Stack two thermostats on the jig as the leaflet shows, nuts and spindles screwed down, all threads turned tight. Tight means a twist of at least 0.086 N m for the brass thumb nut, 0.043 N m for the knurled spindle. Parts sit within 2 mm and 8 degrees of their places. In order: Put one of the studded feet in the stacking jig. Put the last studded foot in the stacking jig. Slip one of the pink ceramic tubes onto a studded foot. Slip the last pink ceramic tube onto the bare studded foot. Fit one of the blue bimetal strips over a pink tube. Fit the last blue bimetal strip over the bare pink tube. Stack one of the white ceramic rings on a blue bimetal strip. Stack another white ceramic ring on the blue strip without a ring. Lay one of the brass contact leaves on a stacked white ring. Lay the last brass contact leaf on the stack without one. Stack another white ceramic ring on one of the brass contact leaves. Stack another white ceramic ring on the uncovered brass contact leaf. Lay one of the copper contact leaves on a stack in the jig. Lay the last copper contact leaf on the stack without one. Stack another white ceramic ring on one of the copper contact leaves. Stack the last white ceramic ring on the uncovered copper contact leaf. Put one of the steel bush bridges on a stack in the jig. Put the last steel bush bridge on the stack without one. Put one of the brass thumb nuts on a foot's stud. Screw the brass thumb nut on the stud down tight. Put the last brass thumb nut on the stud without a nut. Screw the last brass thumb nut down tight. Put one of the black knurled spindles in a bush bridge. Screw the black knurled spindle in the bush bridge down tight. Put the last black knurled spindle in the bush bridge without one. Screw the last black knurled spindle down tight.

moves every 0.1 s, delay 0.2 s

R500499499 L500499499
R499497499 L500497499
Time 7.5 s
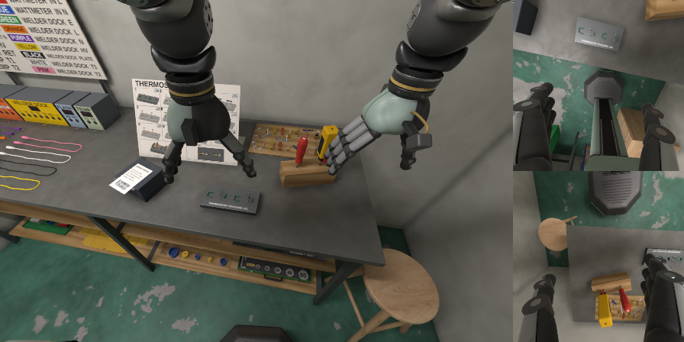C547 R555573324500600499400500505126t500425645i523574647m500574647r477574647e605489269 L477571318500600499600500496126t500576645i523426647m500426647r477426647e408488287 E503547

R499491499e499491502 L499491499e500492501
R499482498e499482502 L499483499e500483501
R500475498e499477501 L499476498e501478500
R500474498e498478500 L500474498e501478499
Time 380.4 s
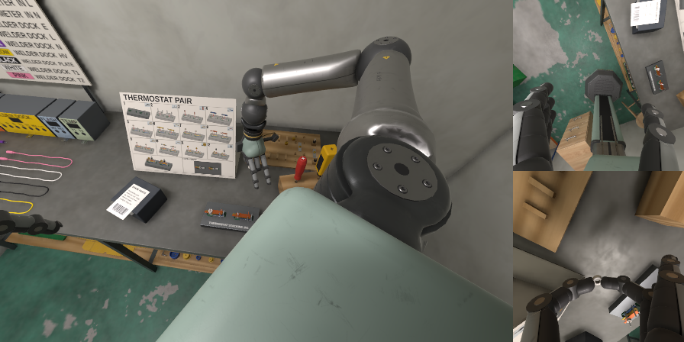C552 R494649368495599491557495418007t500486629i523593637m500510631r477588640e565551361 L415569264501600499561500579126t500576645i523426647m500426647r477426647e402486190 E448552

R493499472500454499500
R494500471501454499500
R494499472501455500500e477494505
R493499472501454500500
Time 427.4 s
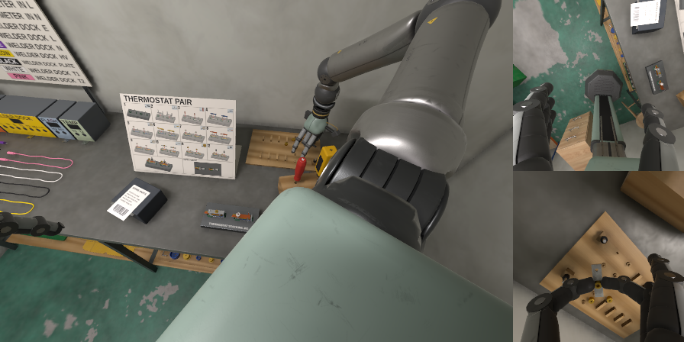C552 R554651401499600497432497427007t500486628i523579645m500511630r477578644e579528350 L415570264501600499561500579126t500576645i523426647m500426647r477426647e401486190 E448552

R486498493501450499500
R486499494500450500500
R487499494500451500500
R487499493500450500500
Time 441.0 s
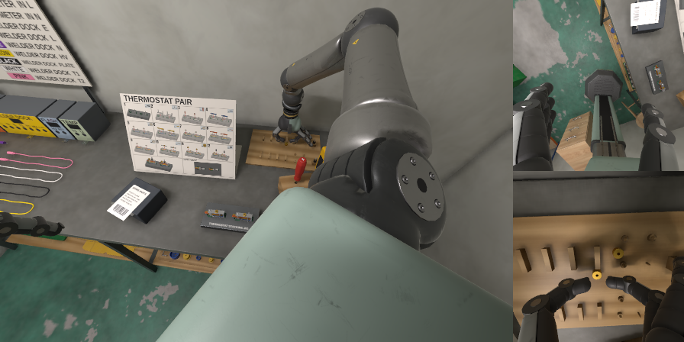C552 R533663418503600500600497491019t500481629i523602629m500518631r477602629e554541364 L415570264501600499561500579126t500576645i523426647m500426647r477426647e401486189 E448552

R500502499
R500503498
R500504498
R500504499
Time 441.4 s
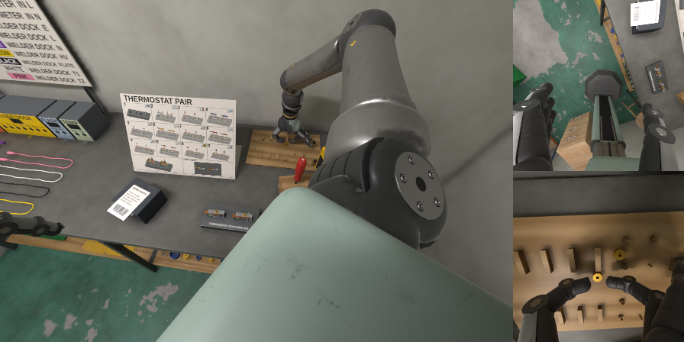C552 R533665418503600500600497491019t500481629i523602629m500518631r477602629e553541364 L415570264501600499561500579126t500576645i523426647m500426647r477426647e401486189 E448552

R501503499
R500501499
hold
hold
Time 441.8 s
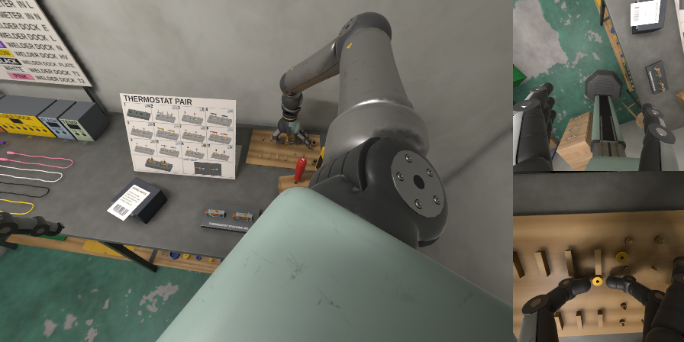C552 R533667418503600499600497491019t500481629i523602629m500518631r477602629e552543365 L415570264501600499561500579126t500576645i523426647m500426647r477426647e401486189 E448552

hold
Rt500504500m500496500
Rt500505500m500494500
hold
Rt500504500m500494499
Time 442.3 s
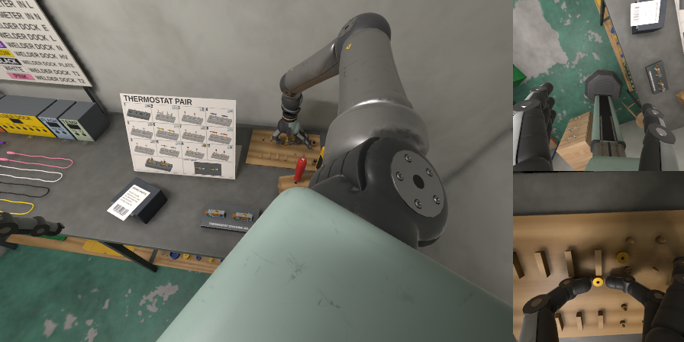C552 R533667418503600500600497491016t500482629i523602629m500516631r477602629e552543365 L415570264501600499561500579126t500576645i523426647m500426647r477426647e401486189 E448552

Rt500499499m500498498
Rt500501498i500497503m500495496r500499502
Rt500502497i500494505m500494496r500496504
Rt500503498i500494505m500495498r500494505
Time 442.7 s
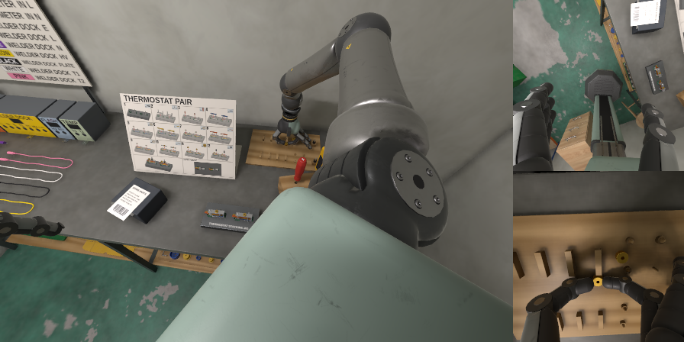C552 R533667418503600500600497491011t500484629i523602629m500512631r477602629e552543365 L415570264501600499561500579126t500576645i523426647m500426647r477426647e401486189 E448552

Ri500494505m500497499r500494505
Ri500494505r500494505
Rt500503499i500493505m500496499r500494505
Ri500496503r500494504
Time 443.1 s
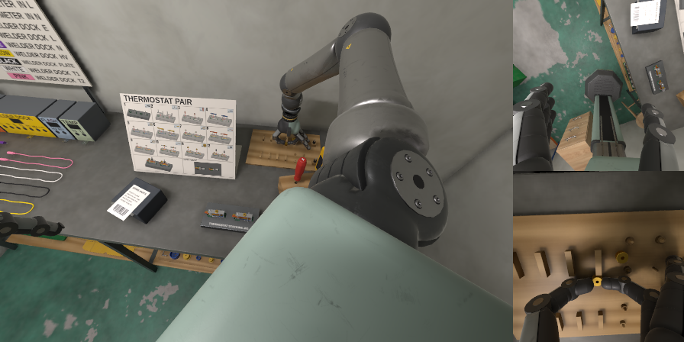C552 R533667418503600500600497491009t500484628i523595635m500511630r477597634e552543365 L415570264501600499561500579126t500576645i523426647m500426647r477426647e401486189 E448552

Rr500498502
hold
Rt500503499r500498501e495499501 L500497498e500497502
Ri500500499r500498501e491496502 L500494498e500495502
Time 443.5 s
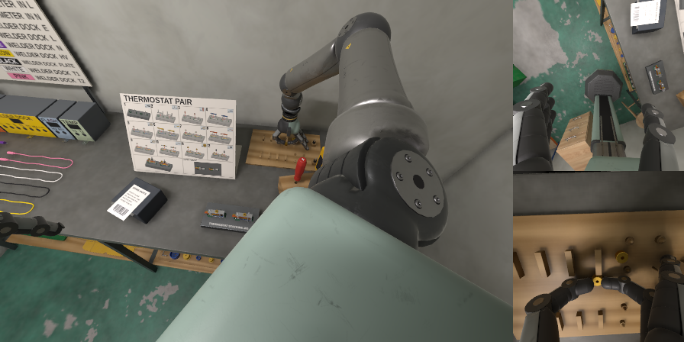C552 R533667418503600500600497491009t500485628i523592638m500511630r477592638e552543365 L415570264501600499561500579126t500576645i523426647m500426647r477426647e401486190 E448552

Re486492503 L500493499e500493502
Ri500498501r500496502e482490503 L500493499e500494503
Ri500494504e480490503 L500494498e500495502
Rr500495503 L501496498e500497502
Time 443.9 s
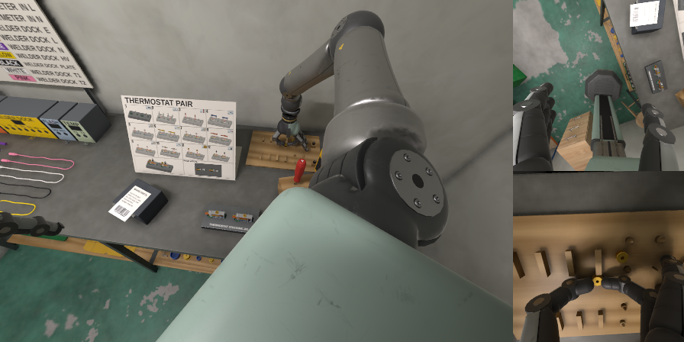C552 R533669418504600499600496491009t500485628i523591638m500511630r477591638e549542366 L415570264501600499561500579126t500576645i523426647m500426647r477426647e401487190 E448552

Re493498501
hold
Ri500497501r500496502
L500500499
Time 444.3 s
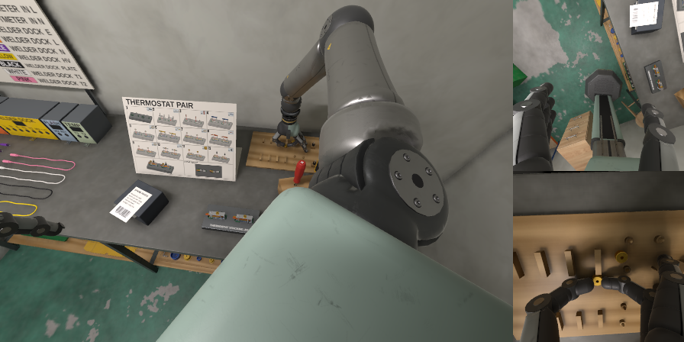C552 R533670418504600500600496491009t500485628i523589640m500511630r477589639e544540366 L415570264501600499561500579126t500576645i523426647m500426647r477426647e401486190 E448552

hold
R499498499
R500495499
R500487499
R500475498t500504498i500498502m500495498
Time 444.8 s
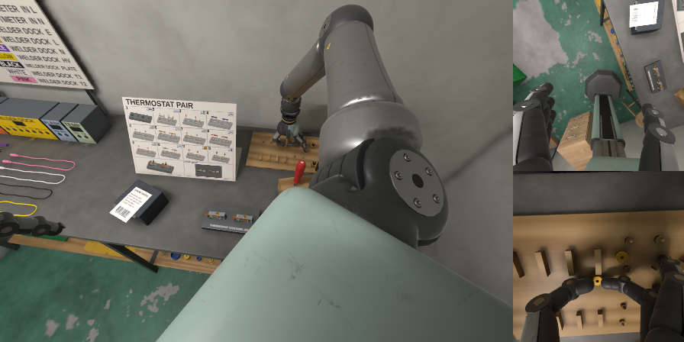C552 R533670418504600499600496491008t500485628i523587640m500511630r477587640e543540366 L415570264501600499561500579126t500576645i523426647m500426647r477426647e401486190 E448552

R497463495500501500500i500496502r500497502
R494453490500502500500i500494503m500494498r500495503
R485450480500503500500
R475454467500505500500t500504498i500496502r500495502
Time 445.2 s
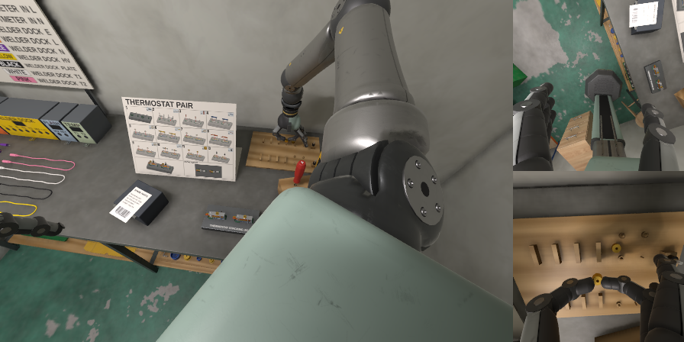C552 R532658417503600500599497490008t500485628i523584642m500511631r477584642e547532364 L415570264501600499561500579126t500576645i523426647m500426647r477426647e401486189 E448552

R466464457500507500500
R461476451499509500500
R458486447499510500500
R456494446499510500500
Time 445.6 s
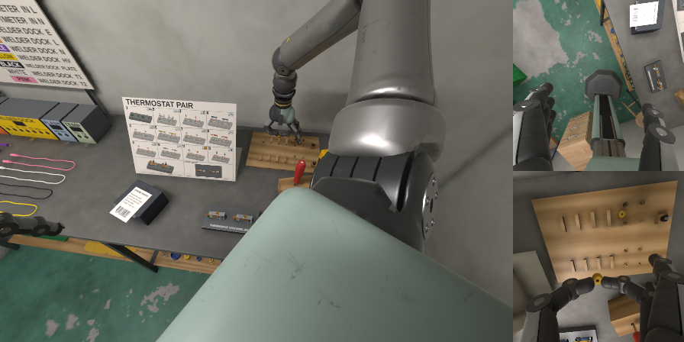C552 R521641402503600500598497482008t500485629i523579644m500511631r477578645e552517358 L415570264501600499561500579126t500576645i523426647m500426647r477426647e401486190 E448552

R457498447499509500500
R457498446499509500500
R457498446500510500500
R456499445500510501500
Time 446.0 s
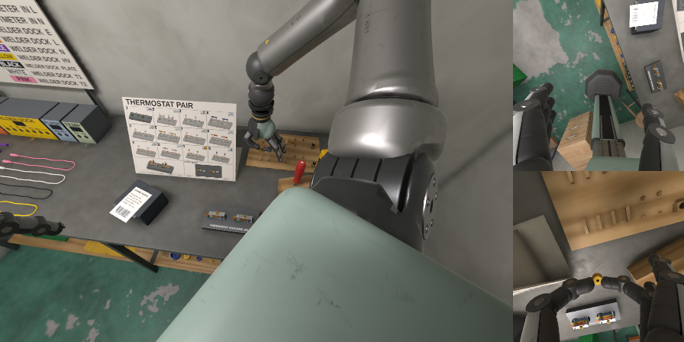C552 R502639379503600499595497468008t500485629i523579644m500511631r477578645e549512357 L415570264501600499561500579126t500576645i523426647m500426647r477426647e401486190 E448552

R455499445499510501500
R457499446499510501500e457501502
R458499447499509501500e458506502
R459499450500509501500e458511501
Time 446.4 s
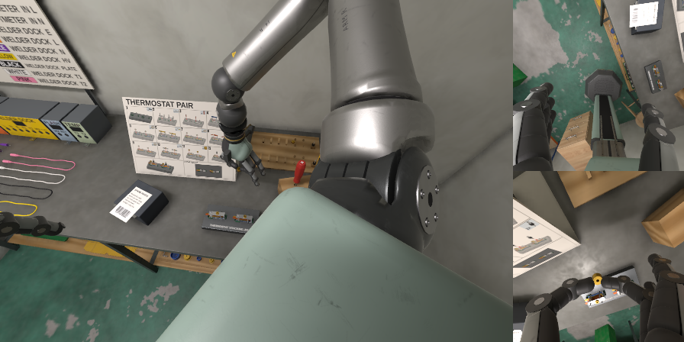C552 R483639356503600499589497454008t500485629i523579644m500511631r477578645e535511358 L415570264501600499561500579126t500576645i523426647m500426647r477426647e401486190 E448552

R464499454500509500500e460513500
R469499460499507501500e463508496
R477502471499505501500e472508497
R485508481e481516502
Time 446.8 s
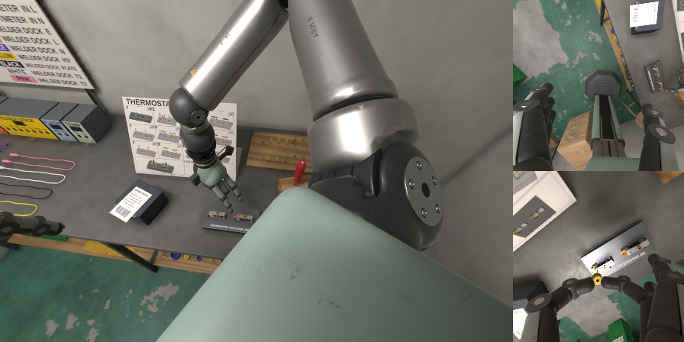C552 R466639335503600499582497443008t500485629i523579644m500511631r477578645e516515358 L415570264501600499561500579126t500576645i523426647m500426647r477426647e402486190 E448552

R493511490500502500500e488518504
R498507497
hold
hold
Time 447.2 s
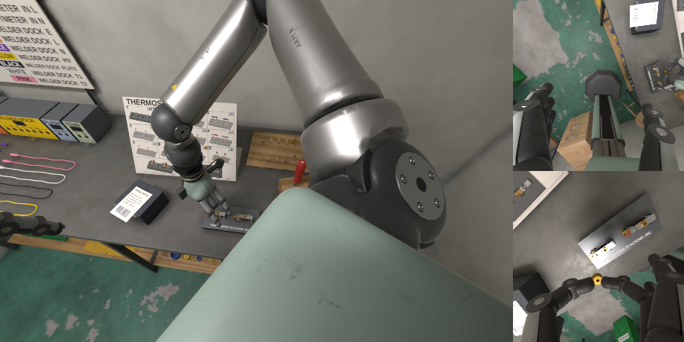C552 R460642328503600499579497439008t500485629i523579644m500511631r477578645e507520358 L415570264501600499561500579126t500576645i523426647m500426647r477426647e402486190 E448552

hold
hold
hold
hold
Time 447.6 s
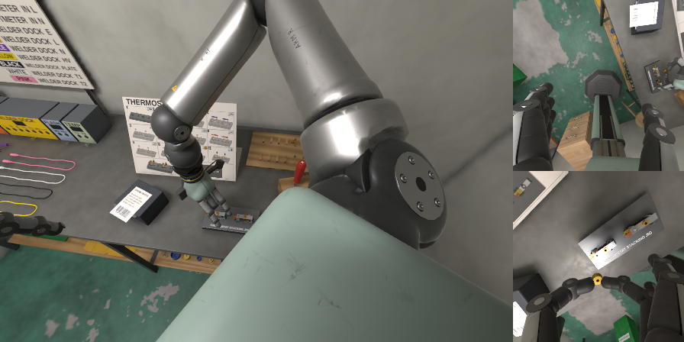C552 R460642328502600498579497439008t500485629i523579644m500511631r477578645e507521358 L415570264501600499561500579126t500576645i523426647m500426647r477426647e401486190 E448552

hold
R501500499
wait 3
R501502500i500499501m500493496 L501502499
R501508500e501510501 L501508499e500509501
R501516499e501519501 L501516498e500518501
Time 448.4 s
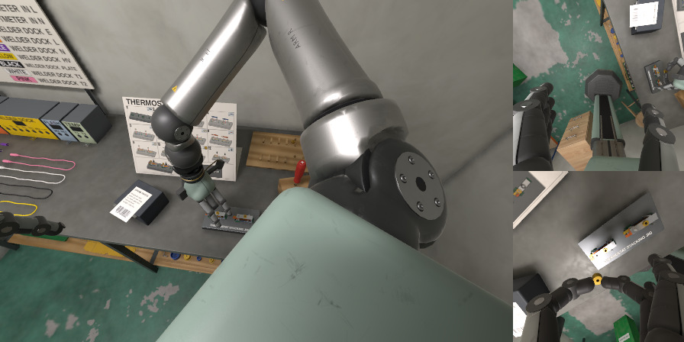C552 R460643328502600498579497439008t500485629i523579644m500511631r477578645e507521358 L415570264501600499561500579126t500576645i523426647m500426647r477426647e401486190 E448552

R501522499e500524500 L501522498e499523501
R500523499e498523500 L500524499e498523502
R500521499e499521500 L500522499e499521502
R500516499e501518500 L501515499e502519501
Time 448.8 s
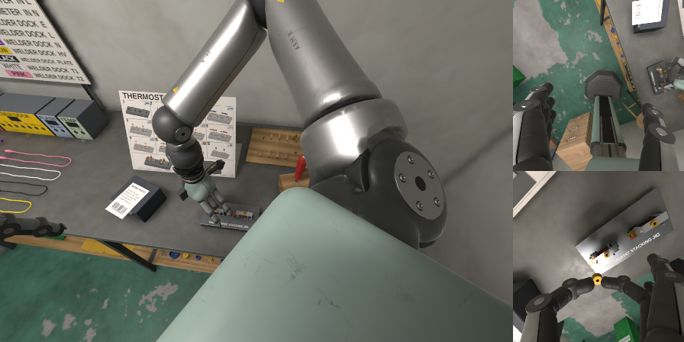C552 R460644329502600498579497439008t500485629i523578645m500511631r477578645e507520359 L415571264501600499561500579126t500576645i523426647m500426647r477426647e401485190 E448552

R501507499 L502506499
hold
hold
hold
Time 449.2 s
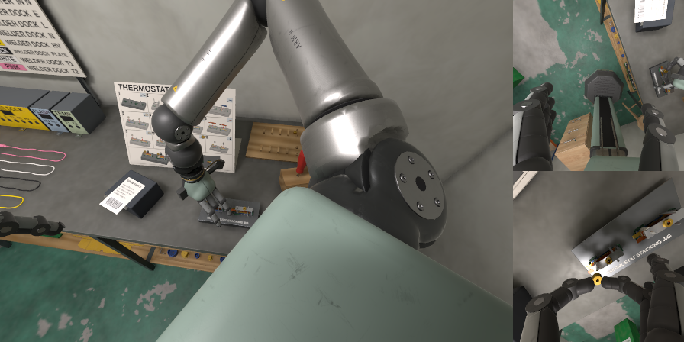C552 R461642328502600498579497439008t500485629i523578645m500511631r477578645e507521359 L415570264501600499561500579126t500576645i523426647m500426647r477426647e402486190 E448552

hold
L500500499
hold
hold
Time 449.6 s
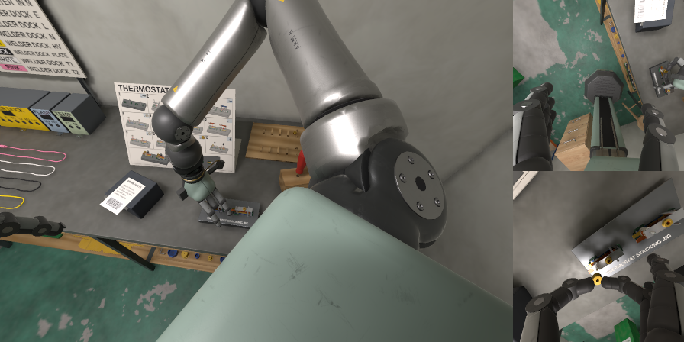C552 R460643329502600498579497439008t500485629i523578645m500511631r477578645e507521359 L415570264501600499561500579126t500576645i523426647m500426647r477426647e401486190 E448552

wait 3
R501499500499500500500
hold
R502500501499500499500
R502500501499500499500
R502500500499500499500
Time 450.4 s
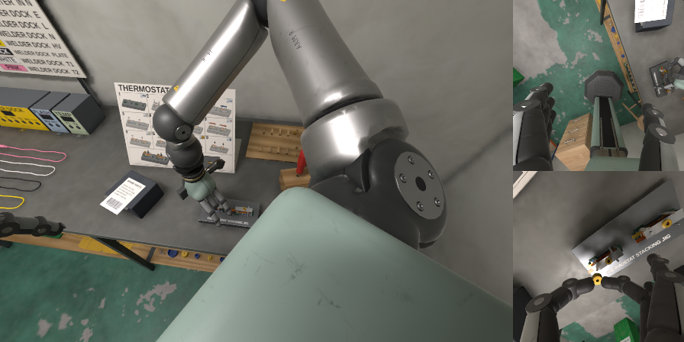C552 R461643329502600497579496439008t500485629i523578645m500511631r477578645e507521359 L415570264501600499561500579126t500576645i523426647m500426647r477426647e401486190 E448552

R501500500499500499500
R501500501499500499500
R502500501499500499500
R502500501499500499500
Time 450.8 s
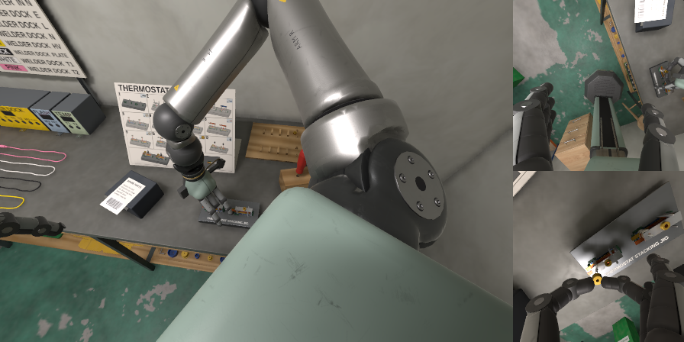C552 R461643329504600496579494439008t500485629i523578645m500511631r477578645e508522359 L415570264501600499561500579126t500576645i523426647m500426647r477426647e401486190 E448552

R502500500499500499500
R501502500
R501504499
R500505499
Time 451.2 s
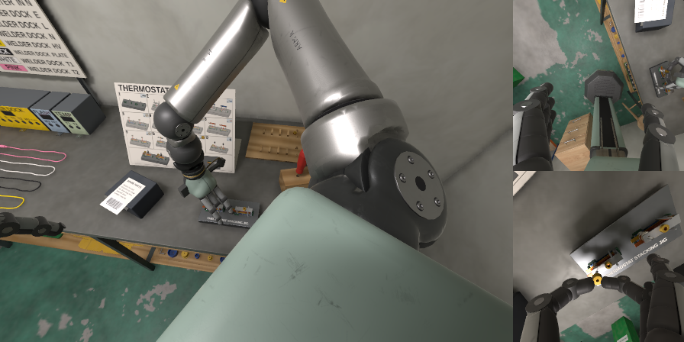C552 R462644330506600494579492439008t500485629i523578645m500511631r477578645e508522359 L415570264501600499561500579126t500576645i523426647m500426647r477426647e401486190 E448552

R500505499
R501504499
R501504499
hold
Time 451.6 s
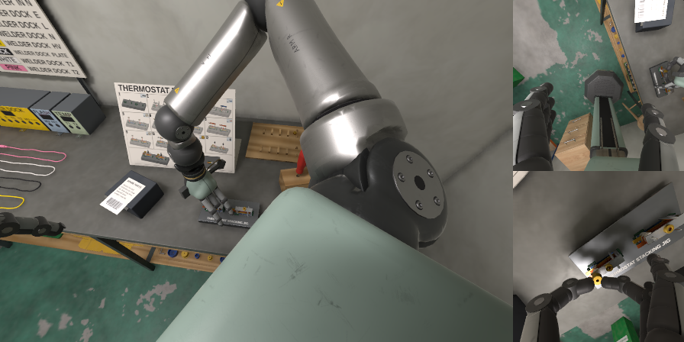C552 R462646330506600494579491439008t500485629i523578645m500511631r477578645e507523359 L415570264501600499561500579126t500576645i523426647m500426647r477426647e401486190 E448552

R501499499
hold
hold
hold
hold
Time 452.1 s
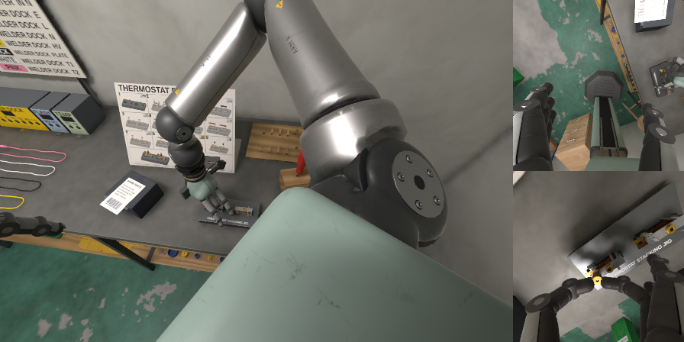C552 R462646330506600494579492439008t500485629i523578645m500511631r477578645e507524360 L415570264501600499561500579126t500576645i523426647m500426647r477426647e401486190 E448552

hold
R500499500503500504500
R500499500506500507500
hold
hold
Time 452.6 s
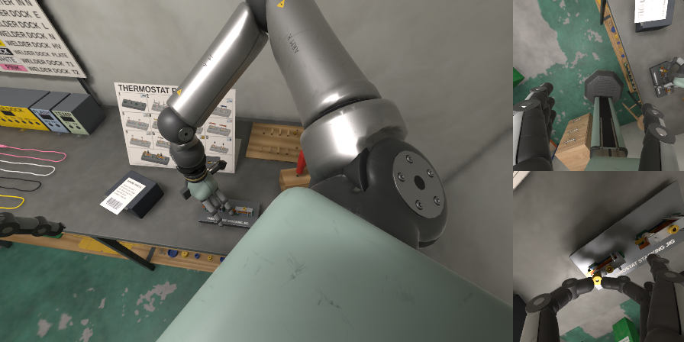C552 R462646330502600497579496439008t500485629i523578645m500511630r477578645e508523360 L415570264501600499561500579126t500576645i523426647m500426647r477426647e401486190 E448552

R500499499501500500500
hold
hold
R501499500500506500500t500506497i500501499m500493496r500501500
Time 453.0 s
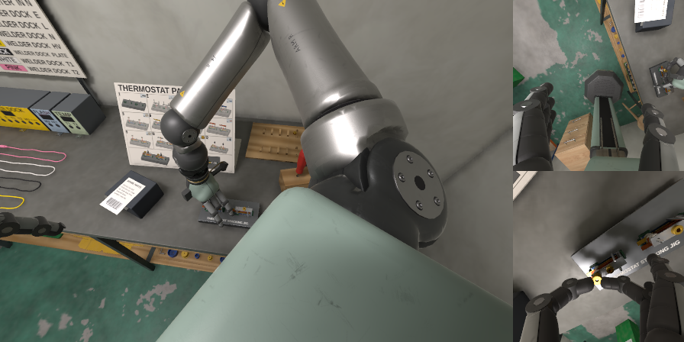C552 R462646330500600500579500439008t500485629i523578645m500510630r477578645e508523360 L415570264501600499561500579126t500576645i523426647m500426647r477426647e401486190 E448552

R501499500500513500500t500509495i500503498m500488493r500503499
R500500499500521500500t500511493i500502499m500484490r500502500
R500500499500529500500i500501500r500499500
R501499499499539500500t500512493i500499501m500483490r500498501
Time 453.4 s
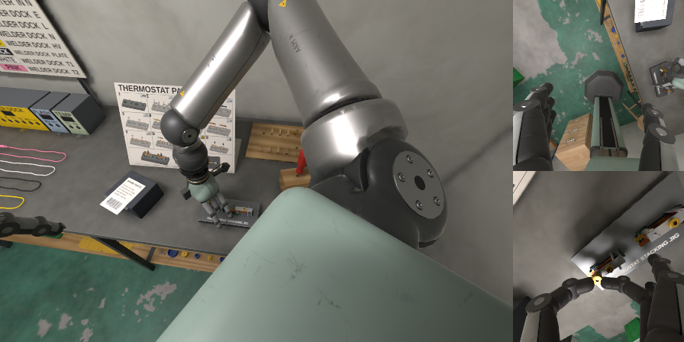C552 R462646330500600500571500429008t500485629i523579644m500510630r477580644e508523360 L415570264501600499561500579126t500576645i523426647m500426647r477426647e401486190 E448552

R501499499499547500500i500498501r500498501e506510505
R500500499500549500500
R500500499500551500500
R500500499500550500500
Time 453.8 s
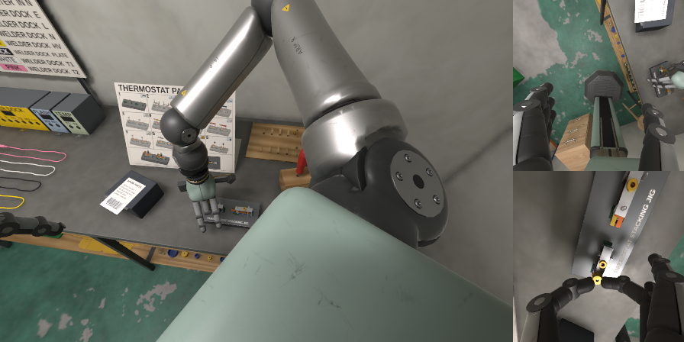C552 R461646330500600499517499401008t500485629i523579645m500511631r477579645e510526361 L415570264501600499561500579126t500576645i523426647m500426647r477426647e401486190 E448552

R501500499499550500500e501502501
R501500500499551501500
R501500500500551500500e499500500
R501500499500551500500
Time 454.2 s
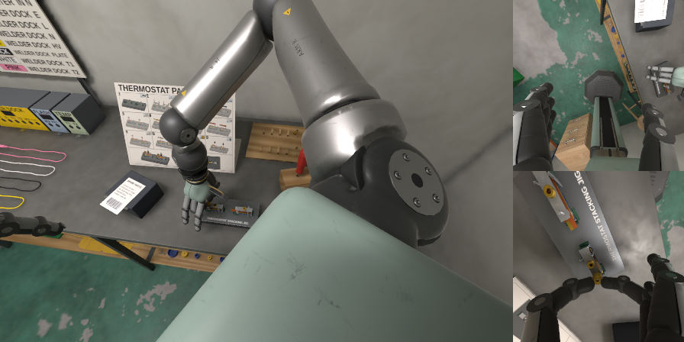C552 R461646330500600499445499417008t500486629i523578645m500511631r477578645e510528362 L415570264501600499561500579126t500576645i523426647m500426647r477426647e401486190 E448552

R501500499499550500500e499500500
R501500499499551500500
R501500499499550500500e499500500
R501500499499550500500
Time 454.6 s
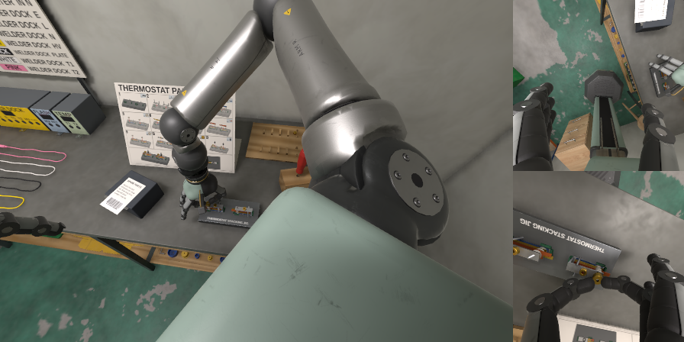C552 R461646330500600500402500478008t500486629i523578645m500511631r477578645e511528362 L415570264501600499561500579126t500576645i523426647m500426647r477426647e401486190 E448552

R501500499500548500500e499500500
R501500499500533500500
R501500499500517500500
R501500499500507500500
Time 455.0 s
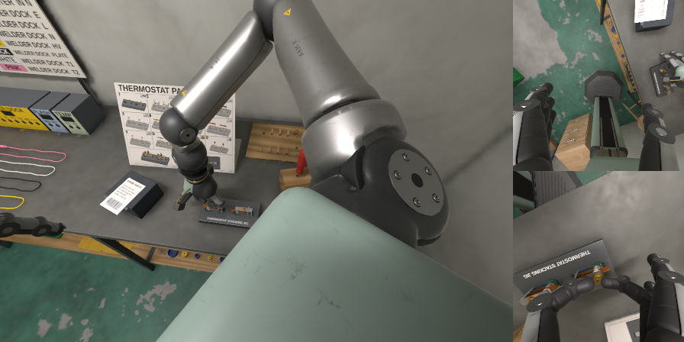C552 R461646331500600500412500547008t500486629i523578645m500511631r477578645e510528362 L415570264501600499561500579126t500576645i523426647m500426647r477426647e401486190 E448552

hold
hold
R501501499t500509494m500487492
R501502499500499501500t500503498m500495498
R501502499500498501500t500499500m500500501
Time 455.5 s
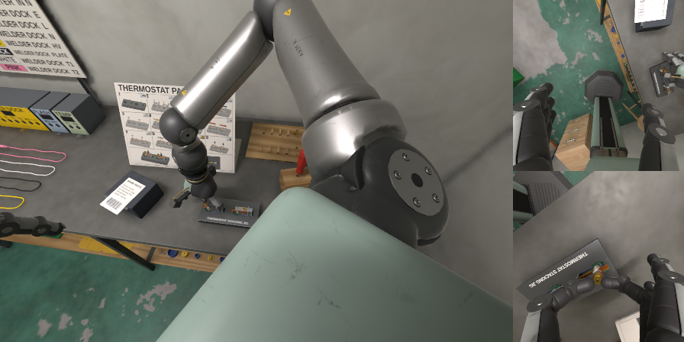C552 R461646331500600500417500555008t500486629i523578645m500511631r477578645e511528362 L415570264501600499561500579126t500576645i523426647m500426647r477426647e401486190 E448552

R501501499500496500500m500501500
R501501499500490499500t500499500
R501501499500481500500t500498500m500502500
R500500498501466500500t500496500m500504501
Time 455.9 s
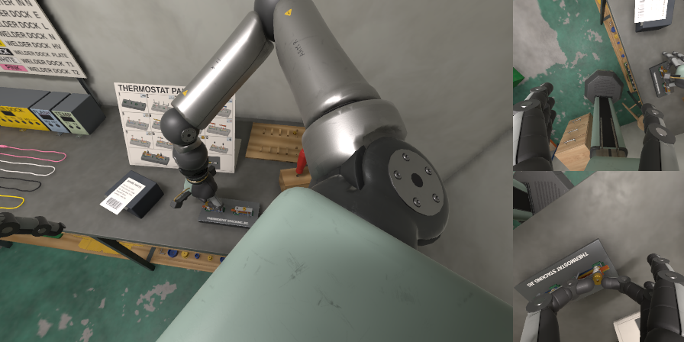C552 R461647331500600500414500552009t500485629i523578645m500511630r477578645e511528362 L415570264501600499561500579126t500576645i523426647m500426647r477426647e401486190 E448552

R500500498501453500500t500493501i500508496m500507501r500508496
R500499499501448500500t500495500i500514492m500507500r500514492
R500499499501447500500t500499500i500515491m500503500r500515491
R501499499501445500500i500513491r500513491
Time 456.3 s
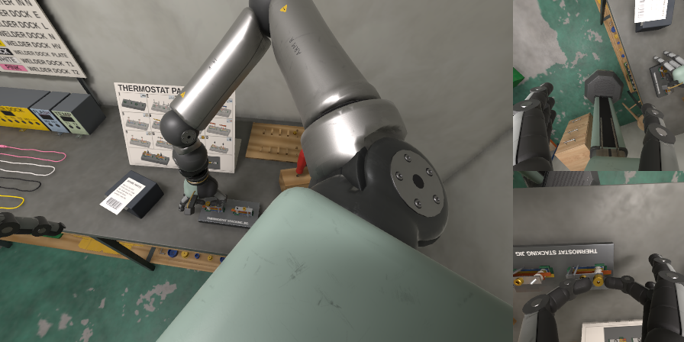C552 R461647330500600500400500499018t500481629i523582643m500517631r477582643e509526361 L415570264501600499561500579126t500576645i523426647m500426647r477426647e401486190 E448552

R500499499500446500500i500511492m500499500r500511492
R500499499500446500500i500508494r500508494e497496498
R501499499501447500500i500505496r500505496e501504502
R501499499501446500500i500502498
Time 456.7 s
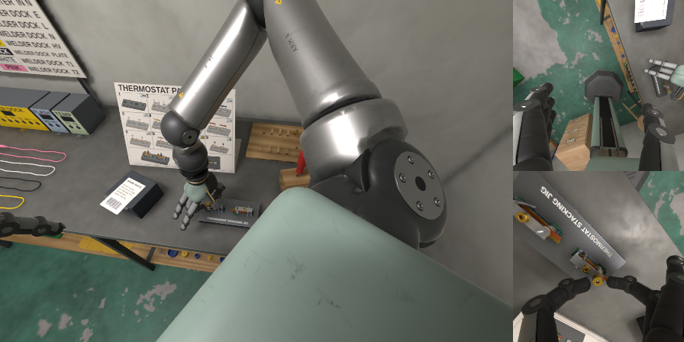C552 R461647330500600499432499426020t500480629i523599632m500518631r477599632e506522359 L415570264501600499561500579126t500576645i523426647m500426647r477426647e401486190 E448552

R501500499501446500500e497497498
R501499499501447500500i500501499e501504502
R501499499501447500500i500503497
R501499500501446500500e497498498
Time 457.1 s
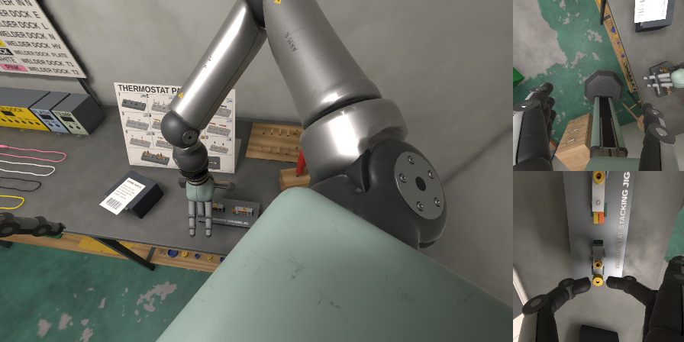C552 R461647330500600500506500400020t500481629i523600631m500518631r477602630e506521359 L415570264501600499561500579126t500576645i523426647m500426647r477426647e401486190 E448552

R500499500501449500500e499500499
R500499499500465500500e502504502
R501499499500483500500e503506503
R501500499500494500500
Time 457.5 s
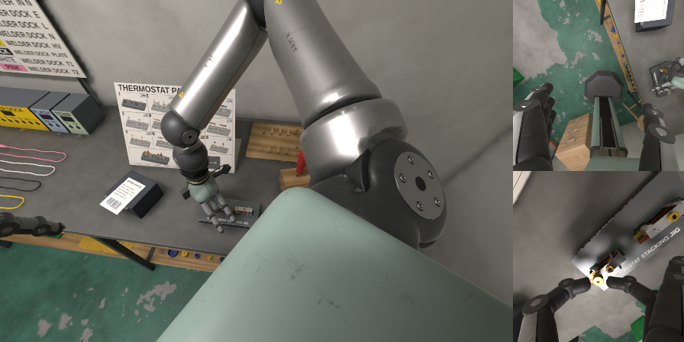C552 R461647330500600500573500432020t500480629i523601631m500518631r477602630e507521359 L415570264501600499561500579126t500576645i523426647m500426647r477426647e401486190 E448552

R501500499
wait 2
Rt500503500i500502498m500496500
R500499499500502500500t500505500m500495500
R500499499500505500500m500495500
